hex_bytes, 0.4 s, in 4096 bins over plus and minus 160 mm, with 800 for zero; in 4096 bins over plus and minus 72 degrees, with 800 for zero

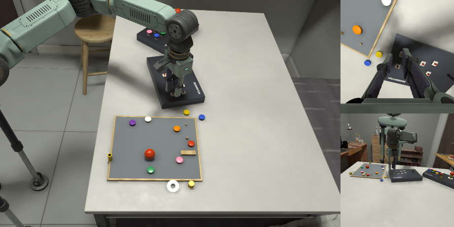R 65 710 717, 0 100 0, -55 0 84, 23. Camera 789, 5 76 65, 100 -7 0

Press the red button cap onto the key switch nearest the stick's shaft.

82E7637FB7FD800631B62
